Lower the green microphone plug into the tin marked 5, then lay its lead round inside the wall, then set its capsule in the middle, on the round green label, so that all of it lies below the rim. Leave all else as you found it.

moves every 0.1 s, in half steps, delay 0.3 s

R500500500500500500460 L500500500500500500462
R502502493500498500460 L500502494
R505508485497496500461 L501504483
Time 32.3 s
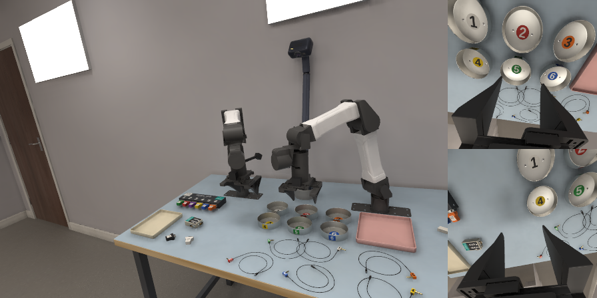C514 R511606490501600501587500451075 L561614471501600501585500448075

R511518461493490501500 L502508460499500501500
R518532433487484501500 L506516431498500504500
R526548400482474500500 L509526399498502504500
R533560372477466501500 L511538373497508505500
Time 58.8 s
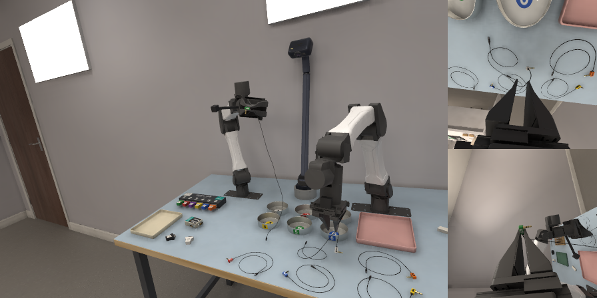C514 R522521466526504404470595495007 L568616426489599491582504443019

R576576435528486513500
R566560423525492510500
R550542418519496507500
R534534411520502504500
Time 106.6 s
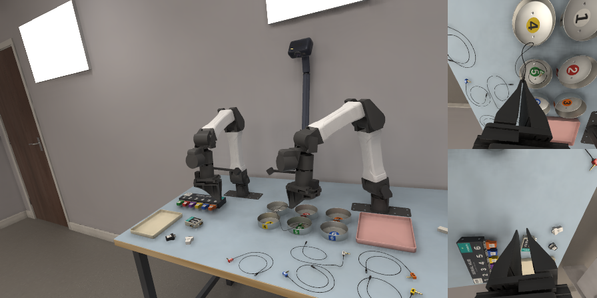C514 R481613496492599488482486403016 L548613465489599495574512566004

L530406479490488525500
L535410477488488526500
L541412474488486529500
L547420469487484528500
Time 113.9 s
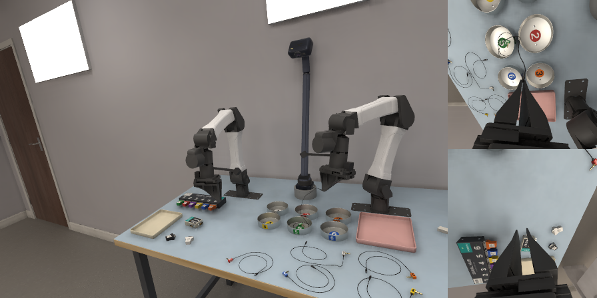C514 R481613496492599488482486403016 L580608474489599495580512559004

R487494503500514497500 L441476509501500507500
R477494504499524496500 L414462509501500513500
R466494504496536496500 L395452508500500516500
R459494502496546496500 L385454508500500516500
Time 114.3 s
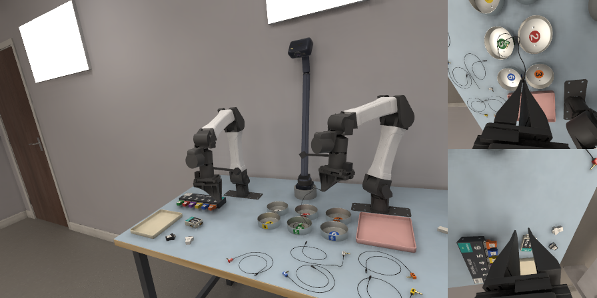C514 R481613496492599488481487403022 L579608475490599496580511559004

R453496499496552496500 L379466511501502513500
R452496497495554494500 L376480511501502510500
R449496494495556494500 L377492512501506507500
R447496494495556494500 L378502509501508504500
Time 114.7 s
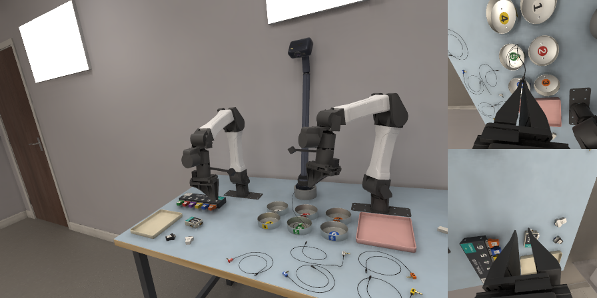C514 R476613498491599489465486407022 L564602477484599495581515557004

R445494492495556494500 L378510507500512503500
R442494492493556495500 L379516502500514500500
R441494493493558495500 L384524498499516499500
R441496493493558495500 L391530497499518496500
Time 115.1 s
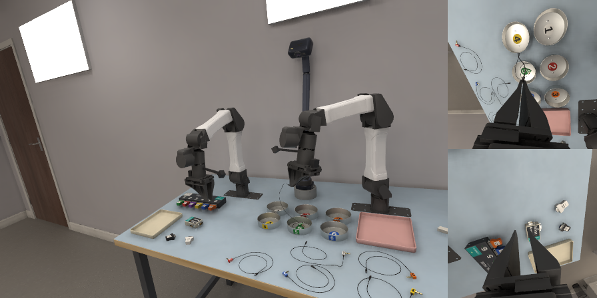C514 R469613499490599490443486419022 L548601478483599496582516554004

R441496493493558495500 L398536494499516493500
R441496493493556495500 L407542491501516492500
R444496491493552495500 L414546488
R450496491493546495500 L422552484499508496500
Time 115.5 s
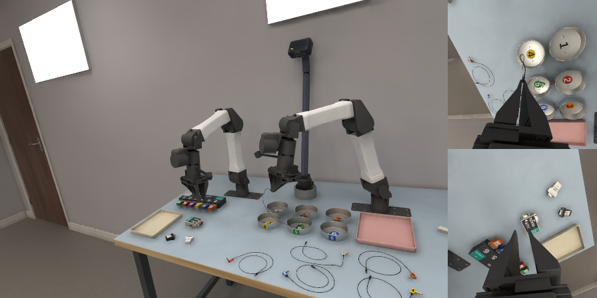C514 R461613499489599491425486436022 L530604477483599496585516549004

R458498492495538497500 L428558476499502499500
R468498491495528497500 L431562467499496501500
R476496491496520498500 L433566458498492504500
L433568445498486510500
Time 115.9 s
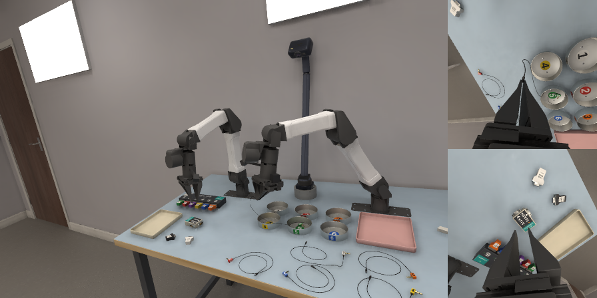C514 R455613500489599492413486453022 L517610474484599496587516546004

L443566433499480508500
L454564423498474507500
L471558416501468501500
L490556413503464497500
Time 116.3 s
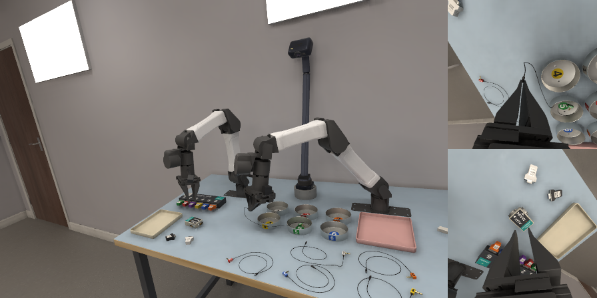C514 R453612499489599492410487459022 L509619470484599496585516549004

L515548412504460489500
L539542415507460483500
L561538430505464482500
L583536448507470483500
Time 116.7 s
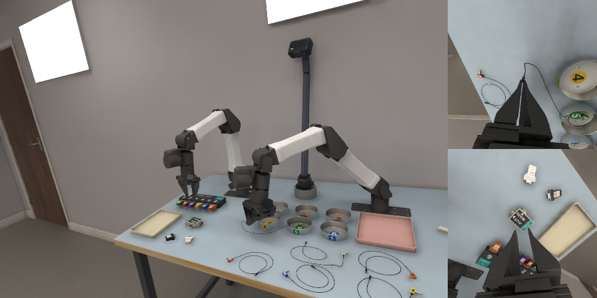C514 R453612499489599492410486460022 L508627459486599495578515561004

L590534472505478485500
L580510485502484493500
L539474487
L505458485
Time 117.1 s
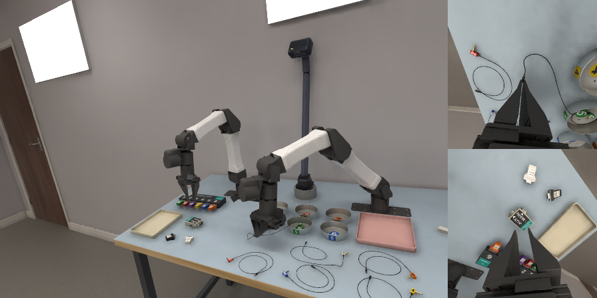C514 R453612499489599492410486460022 L518635450498600497569504573004

hold
hold
hold
hold
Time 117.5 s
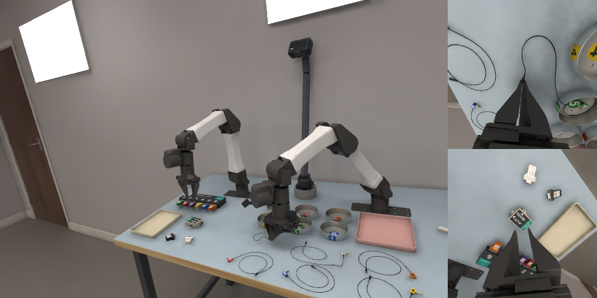C514 R453612499489599492410486460022 L524634450498600497566504575004

L501484507
L502482520497498503500
L503486521497500503500
L499488517
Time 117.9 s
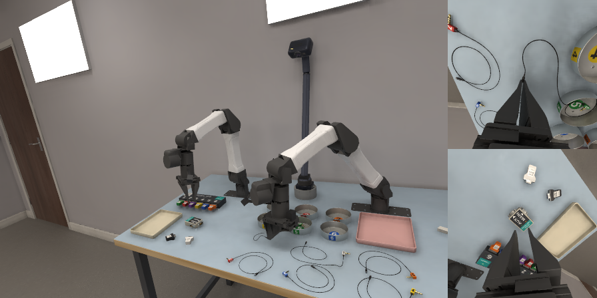C514 R453612499489599492410486460022 L523634449496600497566505575004

L495494510
L491502502
L490506498
L492508497
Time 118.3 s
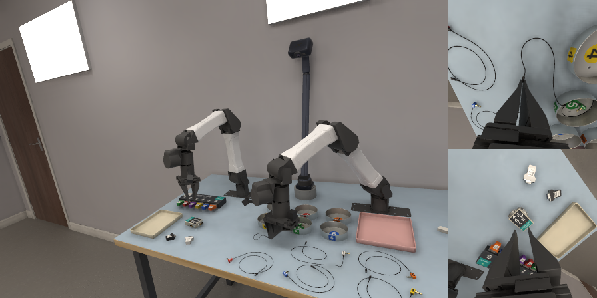C514 R453612499489599492410486460022 L524635452498600497567504574004

L492510497
L495512497
hold
hold
